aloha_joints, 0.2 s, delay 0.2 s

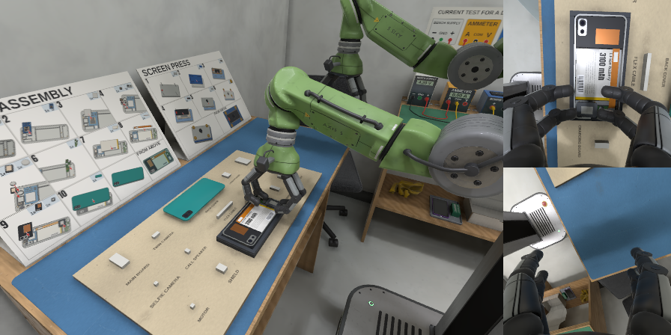R joints 1 -37 86 69 108 163 128, 418 -200 982, 0 2 -100, 93 -37 0, 126, tips 18 -74 147, 18 74 147, -18 74 147, -18 -74 147. L joints -9 -20 55 67 117 133 -43, 451 199 853, -1 25 -97, 100 1 -1, 35, tips 18 26 130, 18 -25 130, -18 -22 129, -18 22 129. Torso joints 753. Base. Camera 265 616 1239, 42 -74 -53, -87 -49 0
[-0.162, -0.343, 0.965, 1.171, 2.037, 2.317, -0.746, 0.28, 0.018, 0.026, 0.130, 0.018, -0.025, 0.130, -0.018, -0.022, 0.129, -0.018, 0.022, 0.129, 0.019, -0.651, 1.509, 1.200, 1.885, 2.841, 2.232, 1.00, 0.018, -0.074, 0.147, 0.018, 0.074, 0.147, -0.018, 0.074, 0.147, -0.018, -0.074, 0.147, 0.753, 0.000, 0.000, 0.000]

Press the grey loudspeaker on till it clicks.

[-0.162, -0.347, 0.976, 1.171, 2.029, 2.328, -0.755, 0.28, 0.018, 0.026, 0.130, 0.018, -0.026, 0.130, -0.018, -0.025, 0.130, -0.018, 0.025, 0.130, 0.019, -0.651, 1.509, 1.201, 1.885, 2.841, 2.232, 1.00, 0.018, -0.074, 0.147, 0.018, 0.074, 0.147, -0.018, 0.074, 0.147, -0.018, -0.074, 0.147, 0.753, 0.000, 0.000, 0.000]
